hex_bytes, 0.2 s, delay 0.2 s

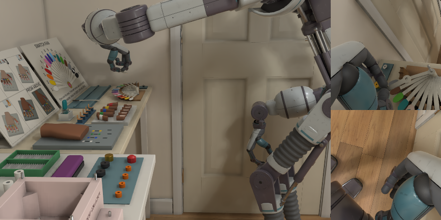R 483 758 1664, 58 77 -25, -72 63 29, 37, tips 21 29 153, 30 87 155, 6 87 154. L -225 316 1752, -1 100 5, -75 2 -66, 0, tips 24 -46 133, 27 -69 136, 9 -54 87. Base. Camera 1204, -1 28 96, 100 2 0

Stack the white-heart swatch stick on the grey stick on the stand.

800800800800800800B098008008008008008008008008008907657F08118109A6FF8800800800800800800800800800800800800
